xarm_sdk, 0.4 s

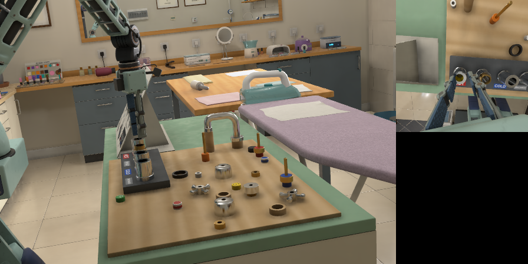R 417 248 113, 1 0 -100, 32 -95 0, 36. Base. Camera 365 -1171 436, 16 96 -24, 98 -19 -10
arm.set_servo_cartesian([417.1, 248.5, 112.6, 180.0, -0.3, 18.8])
arm.set_gripper_position(224)
base.move(0.0, 0.0, 0.0)

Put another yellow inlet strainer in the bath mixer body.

arm.set_servo_cartesian([461.3, 172.1, 121.3, 180.0, -0.3, 10.6])
arm.set_gripper_position(263)
base.move(-0.1, 0.2, 0.0)
